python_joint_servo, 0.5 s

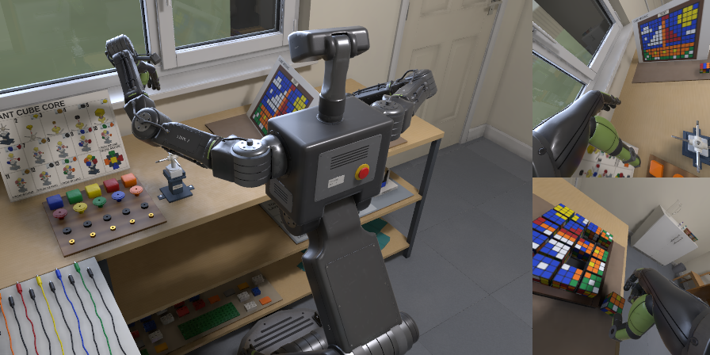R joints 90 67 -120 93 61 -86 140, 405 -515 51, 1 0 -100, -25 -97 0, 30, tips 16 16 107, 16 78 108, 7 44 74, -10 40 66, -21 39 59. L joints 86 28 -42 47 76 -89 -35, 651 253 339, 0 -1 -100, -67 74 -1, 96, tips 15 12 123, 21 -106 124, 4 -106 125, -13 -107 122, -28 -104 102. Torso joints 410. Base. Camera -831 734 1086, 69 -44 -58, -52 -85 3
right.servo_j([1.566, 1.172, -2.101, 1.629, 1.061, -1.500, 2.445])
right.gripper.move(0.030)
right.move_thumb(0.016, 0.016, 0.107)
right.move_index(0.016, 0.078, 0.108)
right.move_middle(0.007, 0.044, 0.074)
right.move_ring(-0.010, 0.040, 0.066)
right.move_little(-0.021, 0.039, 0.059)
left.servo_j([1.505, 0.497, -0.739, 0.815, 1.327, -1.548, -0.609])
left.gripper.move(0.096)
left.move_thumb(0.015, 0.012, 0.123)
left.move_index(0.021, -0.106, 0.124)
left.move_middle(0.004, -0.106, 0.125)
left.move_ring(-0.013, -0.107, 0.122)
left.move_little(-0.028, -0.104, 0.102)
torso.move(0.410)
base.move(0.000, 0.000, 0.000)

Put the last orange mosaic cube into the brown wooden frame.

right.servo_j([1.509, 1.139, -2.101, 1.581, 1.057, -1.451, 2.463])
right.move_little(-0.021, 0.040, 0.059)
left.servo_j([1.505, 0.497, -0.739, 0.815, 1.327, -1.549, -0.609])
